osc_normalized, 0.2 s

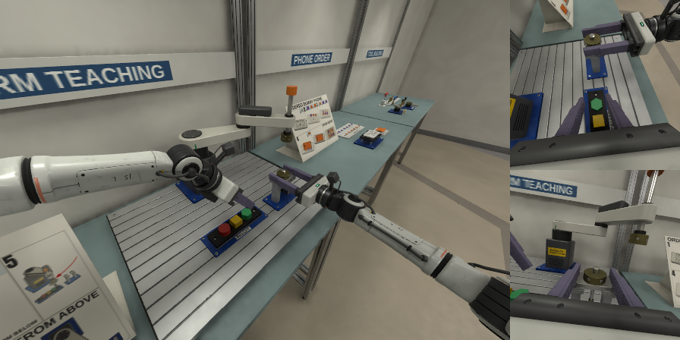R 682 -229 115, 85 53 -1, 53 -85 0, 70. L 586 -79 97, 32 -51 -80, -85 -53 0, 50. Base. Camera 156 -19 505, 81 -18 -56, -22 -98 0

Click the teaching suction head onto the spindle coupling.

[0.004, 0.002, 0.026, 0.000, 0.000, 0.000, 0.07, -0.024, 0.024, 0.054, 0.000, 0.000, 0.021, 0.22, 0.000, 0.000, 0.000]
